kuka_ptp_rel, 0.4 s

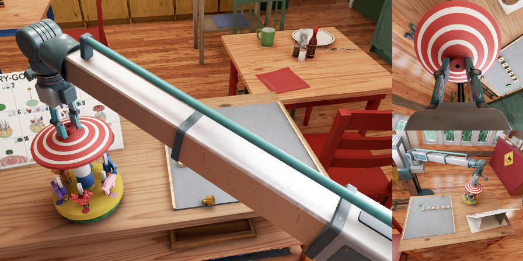R joints 43 104 245 246 0 -104 0, 725 -632 1128, 0 0 -100, -68 -73 0, 30. Torso joints 643. Base. Camera 526 73 1649, -13 -77 -63, -98 18 -1

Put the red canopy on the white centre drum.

PTP_REL {A1 0.00, A2 -0.30, A3 0.2, A4 0.2, A5 0.00, A6 0.23, A7 0.00}
GRIP(20.9)
